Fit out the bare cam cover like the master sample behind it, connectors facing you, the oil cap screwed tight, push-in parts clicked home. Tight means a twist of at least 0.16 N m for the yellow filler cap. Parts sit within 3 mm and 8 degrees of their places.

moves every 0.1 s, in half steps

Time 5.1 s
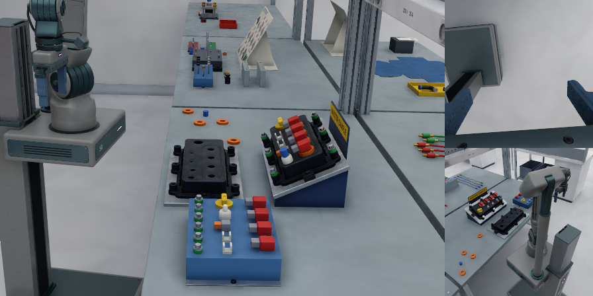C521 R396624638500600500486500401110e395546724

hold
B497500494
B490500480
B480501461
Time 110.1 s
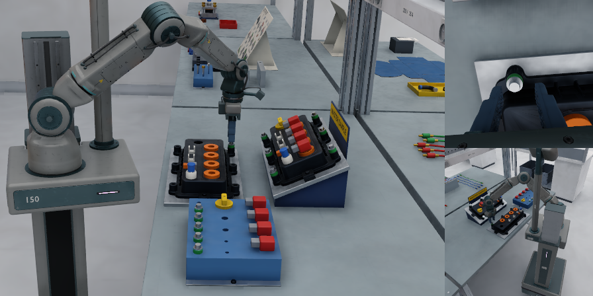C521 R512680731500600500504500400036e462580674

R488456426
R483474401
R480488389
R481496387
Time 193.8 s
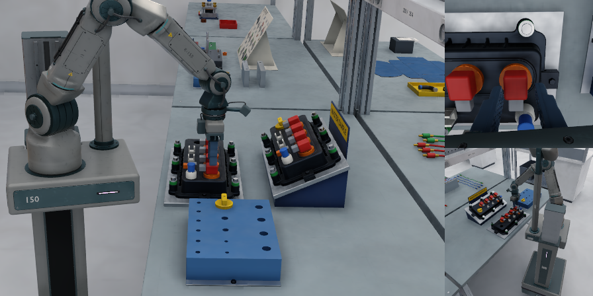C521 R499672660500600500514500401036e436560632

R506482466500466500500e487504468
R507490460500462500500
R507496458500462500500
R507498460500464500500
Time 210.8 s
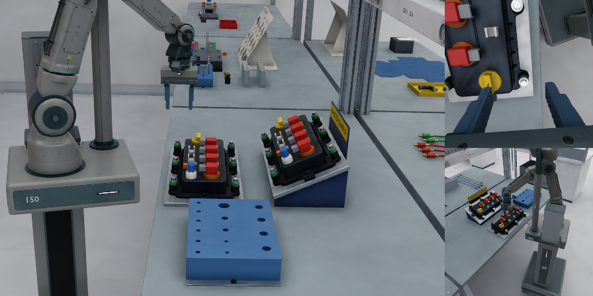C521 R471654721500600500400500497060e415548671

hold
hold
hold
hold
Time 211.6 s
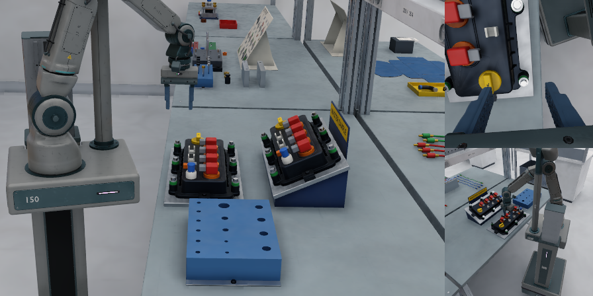C521 R471654721500600500400500497060e415548671

done
